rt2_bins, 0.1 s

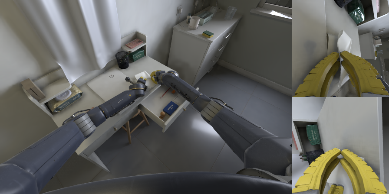R 839 -141 132, 74 34 -58, -57 -15 -81, 0. L 778 -53 146, 83 -21 -52, 40 -44 81, 1. Camera 94 -7 844, 61 -6 -79, -10 -99 0

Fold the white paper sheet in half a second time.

0 128 128 128 128 128 128 255 128 128 129 128 128 128 203
